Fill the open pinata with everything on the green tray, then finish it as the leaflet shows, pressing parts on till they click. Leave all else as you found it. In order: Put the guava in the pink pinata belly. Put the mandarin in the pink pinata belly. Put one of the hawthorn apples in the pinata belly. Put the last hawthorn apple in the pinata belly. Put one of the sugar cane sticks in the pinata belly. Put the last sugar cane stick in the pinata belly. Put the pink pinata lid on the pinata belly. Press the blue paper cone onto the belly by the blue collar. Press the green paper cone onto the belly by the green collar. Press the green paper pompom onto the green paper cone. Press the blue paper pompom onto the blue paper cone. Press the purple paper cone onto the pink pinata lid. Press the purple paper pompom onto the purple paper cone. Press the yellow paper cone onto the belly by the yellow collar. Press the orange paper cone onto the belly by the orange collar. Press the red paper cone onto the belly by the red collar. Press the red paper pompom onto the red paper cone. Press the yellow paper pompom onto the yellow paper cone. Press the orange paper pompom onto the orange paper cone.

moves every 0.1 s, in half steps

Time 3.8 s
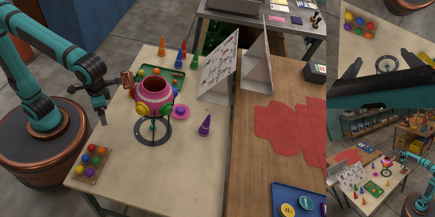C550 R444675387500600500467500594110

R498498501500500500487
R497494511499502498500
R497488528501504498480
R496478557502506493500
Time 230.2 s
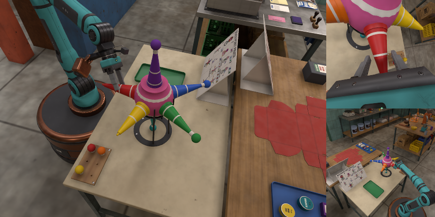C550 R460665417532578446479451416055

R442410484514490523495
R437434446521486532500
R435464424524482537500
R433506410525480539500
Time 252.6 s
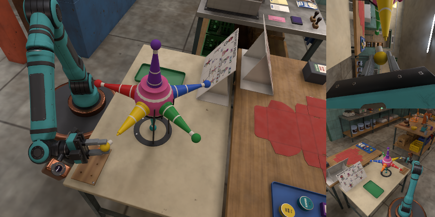C550 R458670347599484504484406530034

R527464509524490473500
R521472509517492479500
R512482505511494487500
hold
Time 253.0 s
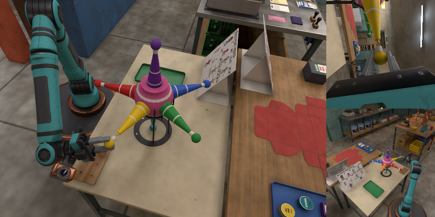C550 R462667348596473506472406520034

hold
hold
hold
R504498507
R509498512
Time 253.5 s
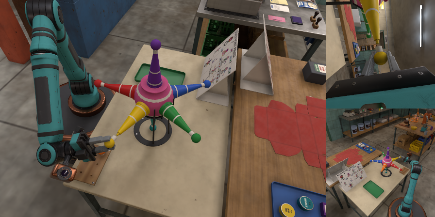C550 R462666349596472506472406519034

R513498517
R514498521
R514498521
R512498522
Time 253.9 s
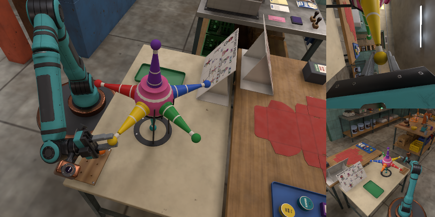C550 R464666351596472506472406519034

R511498520
R508498516
hold
R507496513500498500500
hold
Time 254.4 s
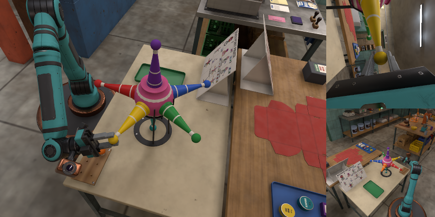C550 R465666352596472505472406519034

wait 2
R502496506500498500500
R498496501500500500500
R496498501
R498498501
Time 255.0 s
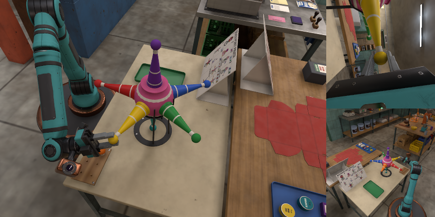C550 R465666352596472505472406519034

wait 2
R501496504
R502496506500500500514
hold
R502498506
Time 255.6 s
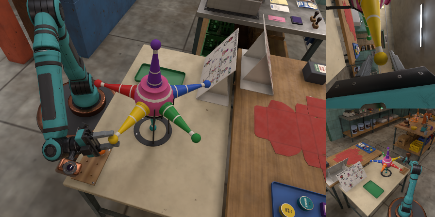C550 R465666353596472505472406519048

hold
R494498502
R479502499
R458508496
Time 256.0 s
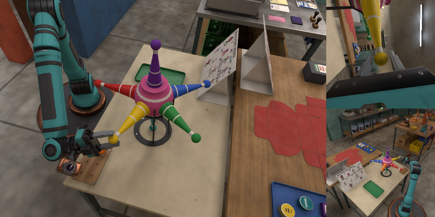C550 R464667353596472505472406519048

R429520496496500501500
R411532498492500502500
R415544507479500506500
R430550516466500511500
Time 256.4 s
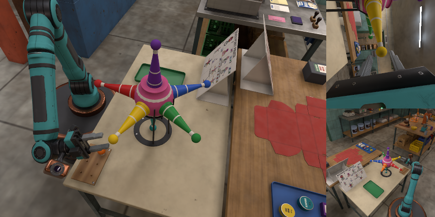C550 R453671352596473505473406522048

R450556523456500515500
R462556528453500516500
R466556529451500517500
R466556529451500517500
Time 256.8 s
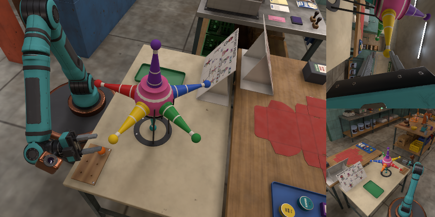C550 R446680356598483510480413544048

R466556529451500519500
R464556530451498519500
R464556530449498519500
R464556530449498519500
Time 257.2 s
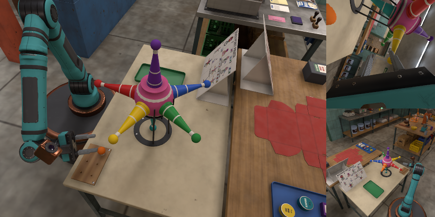C550 R441689360599495513488426566048

R464556528452500521500
R464556528452500521500
R465556525452502521500
R467556523451502519500
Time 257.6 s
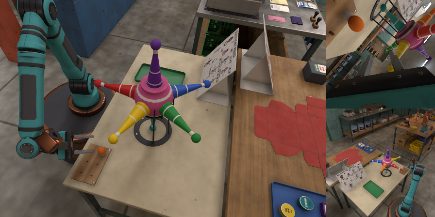C550 R435698364599509512495445583048

R470558520451502519500
R474558519451502519500
R480556518451500519500
R484556517451500519500
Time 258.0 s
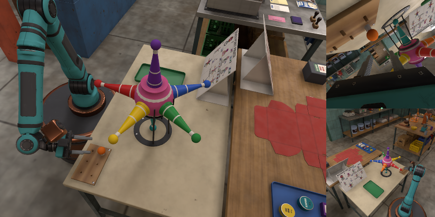C550 R431707367598521507500468595048

R489552513453500518500
R491550513455498518500
R494540510463498516500
R494530508472498511500
